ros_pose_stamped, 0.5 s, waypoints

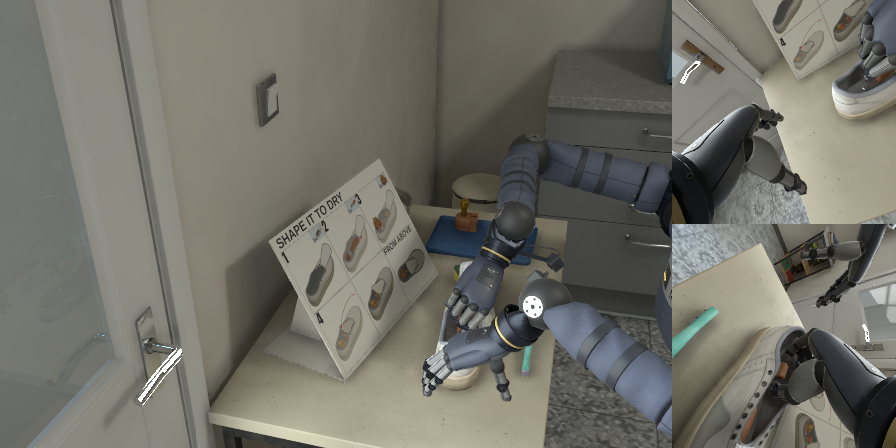R 508 121 75, 42 -9 -90, 14 99 -3, 23, tips 15 20 124, 15 74 126, 6 43 74, -10 41 66, -21 39 60. L 490 333 111, 0 -2 -100, -99 14 0, 96, tips 15 13 123, 21 -106 124, 4 -106 125, -13 -107 122, -28 -105 102. Camera 485 1271 905, 19 -86 -47, -98 -20 -4
right_pose: {position: {x: 0.5081, y: 0.1205, z: 0.0754}, orientation: {x: 0.064, y: 0.973, z: -0.030, w: 0.220}}
right_gripper: {position: 0.0233}
right_thumb: {thumb_x: 0.0151, thumb_y: 0.0202, thumb_z: 0.1243}
right_index: {index_x: 0.0150, index_y: 0.0739, index_z: 0.1258}
right_middle: {middle_x: 0.0063, middle_y: 0.0430, middle_z: 0.0736}
right_ring: {ring_x: -0.0098, ring_y: 0.0407, ring_z: 0.0663}
right_little: {little_x: -0.0211, little_y: 0.0390, little_z: 0.0596}
left_pose: {position: {x: 0.4904, y: 0.3334, z: 0.1107}, orientation: {x: 0.654, y: -0.757, z: 0.007, w: 0.007}}
left_gripper: {position: 0.0960}
left_thumb: {thumb_x: 0.0150, thumb_y: 0.0125, thumb_z: 0.1229}
left_index: {index_x: 0.0212, index_y: -0.1062, index_z: 0.1240}
left_middle: {middle_x: 0.0040, middle_y: -0.1065, middle_z: 0.1251}
left_ring: {ring_x: -0.0127, ring_y: -0.1068, ring_z: 0.1220}
left_little: {little_x: -0.0281, little_y: -0.1046, little_z: 0.1021}

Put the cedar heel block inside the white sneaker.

right_pose: {position: {x: 0.4932, y: 0.1220, z: 0.1066}, orientation: {x: 0.064, y: 0.973, z: -0.030, w: 0.220}}
right_gripper: {position: 0.0235}
right_thumb: {thumb_x: 0.0152, thumb_y: 0.0197, thumb_z: 0.1243}
right_index: {index_x: 0.0149, index_y: 0.0745, index_z: 0.1258}
right_middle: {middle_x: 0.0063, middle_y: 0.0431, middle_z: 0.0738}
right_ring: {ring_x: -0.0098, ring_y: 0.0407, ring_z: 0.0665}
right_little: {little_x: -0.0209, little_y: 0.0390, little_z: 0.0593}
left_pose: {position: {x: 0.4904, y: 0.3333, z: 0.1108}, orientation: {x: 0.654, y: -0.757, z: 0.007, w: 0.007}}
left_thumb: {thumb_x: 0.0151, thumb_y: 0.0119, thumb_z: 0.1229}
left_index: {index_x: 0.0211, index_y: -0.1057, index_z: 0.1240}
left_middle: {middle_x: 0.0040, middle_y: -0.1056, middle_z: 0.1248}
left_ring: {ring_x: -0.0127, ring_y: -0.1062, ring_z: 0.1220}
left_little: {little_x: -0.0276, little_y: -0.1040, little_z: 0.1027}
